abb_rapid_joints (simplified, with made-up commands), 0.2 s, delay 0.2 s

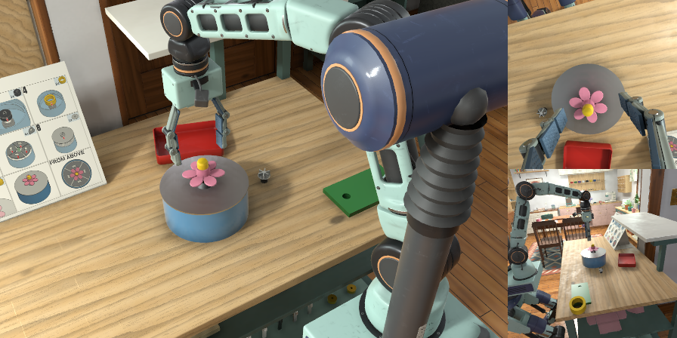R joints -14 16 7 90 -2 75 21, 478 158 211, -1 0 -100, 0 100 0, 90. Torso joints 221. Camera -370 543 932, 65 -40 -64, -53 -85 -1
MoveAbsJ [-13.7,15.7,6.9,90.1,-1.8,74.6,20.8], v10, fine, tool0;
g_MoveTo 90.0;
Set_torso [221.4];

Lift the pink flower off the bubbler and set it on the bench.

MoveAbsJ [-11.9,19.0,6.0,87.0,-2.0,74.3,18.1], v80, fine, tool0;
